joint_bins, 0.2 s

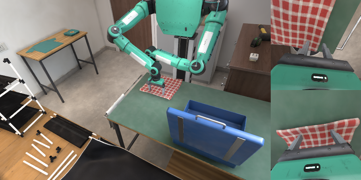R joints 79 13 -123 98 -109 57 -86, 459 -19 764, 0 0 -100, 0 -100 0, 102. L joints 41 0 -91 101 42 -101 100, 296 -126 791, 0 6 -100, 3 -100 -6, 46. Torso joints 708. Base. Camera 1303 418 1610, -61 -46 -65, -52 85 -11

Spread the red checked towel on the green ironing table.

128 128 128 127 129 128 126 237 128 128 128 128 128 128 128 106 128 128 128 128
